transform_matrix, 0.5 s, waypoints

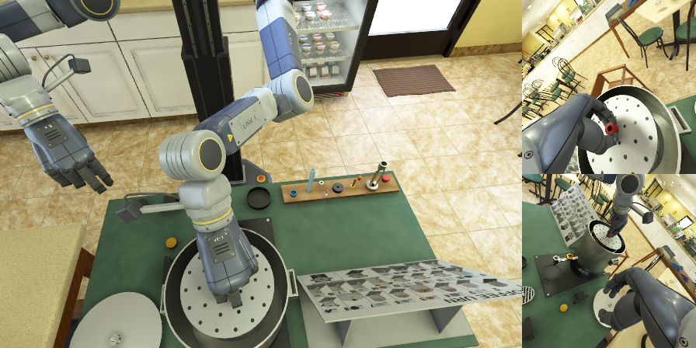R 482 -187 367, 0 0 -100, 81 58 0, 28, tips 15 25 124, 23 69 126, 6 68 126, -10 40 66, -21 39 60. L 699 56 319, 0 0 -100, -96 -27 0, 16, tips 15 -30 124, 24 -59 126, 6 -62 125, -10 -43 56, -22 -42 51. Base. Camera 830 113 807, -59 4 -81, 10 100 -2
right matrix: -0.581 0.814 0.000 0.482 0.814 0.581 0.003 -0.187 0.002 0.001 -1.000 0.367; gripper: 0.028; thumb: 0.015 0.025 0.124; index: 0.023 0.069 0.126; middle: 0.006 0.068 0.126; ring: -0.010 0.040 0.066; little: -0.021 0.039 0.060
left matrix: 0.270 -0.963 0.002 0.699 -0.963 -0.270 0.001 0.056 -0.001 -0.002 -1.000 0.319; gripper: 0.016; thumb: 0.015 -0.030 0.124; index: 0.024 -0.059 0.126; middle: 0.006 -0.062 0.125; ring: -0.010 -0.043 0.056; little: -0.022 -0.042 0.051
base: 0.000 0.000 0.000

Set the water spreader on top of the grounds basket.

right matrix: -0.572 0.820 0.004 0.482 0.820 0.572 0.003 -0.187 0.000 0.005 -1.000 0.367; gripper: 0.029; thumb: 0.015 0.025 0.125; little: -0.021 0.039 0.059
left matrix: 0.269 -0.963 -0.001 0.700 -0.963 -0.269 -0.001 0.056 0.001 0.001 -1.000 0.307; gripper: 0.001; thumb: 0.014 -0.038 0.122; index: 0.023 -0.056 0.124; middle: 0.006 -0.057 0.123; ring: -0.010 -0.042 0.057
